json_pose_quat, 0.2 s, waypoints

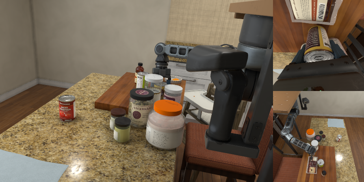R 613 -510 109, -9 30 -95, -96 -27 0, 75. Camera 520 645 548, 18 -91 -37, -97 -22 8
{"arm": {"position": [0.613, -0.510, 0.109], "rotation": [0.096, -0.787, 0.595, 0.128], "gripper": 0.075}}

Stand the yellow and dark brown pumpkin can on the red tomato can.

{"arm": {"position": [0.631, -0.522, 0.149], "rotation": [0.094, -0.785, 0.599, 0.125], "gripper": 0.055}}
